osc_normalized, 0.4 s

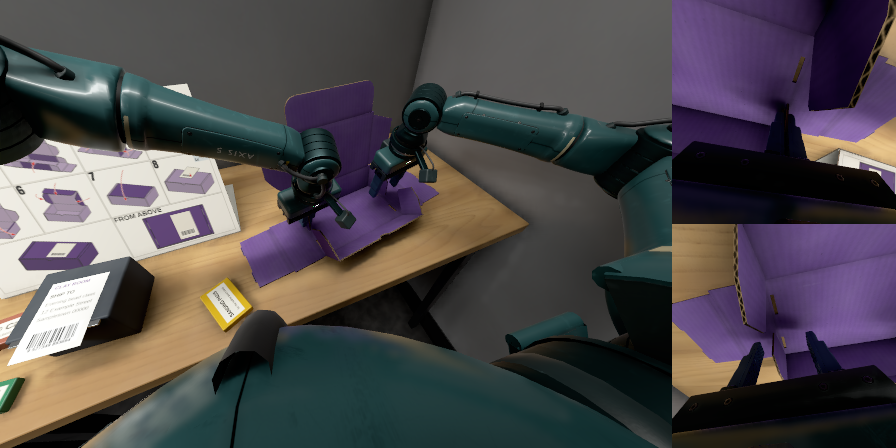R 498 -262 49, 26 7 -96, -32 95 -2, 60. L 459 -55 29, 33 11 -94, -32 95 0, 2. Base. Head -16 48. Camera 104 -22 397, 65 -19 -74, -28 -96 0

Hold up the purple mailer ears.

[-0.150, -0.126, 0.037, 0.140, -0.418, -0.001, 0.26, 0.000, 0.000, 0.000, 0.000, 0.000, 0.000, 1.00, 0.000, 0.000, 0.000, 0.000, 0.000]
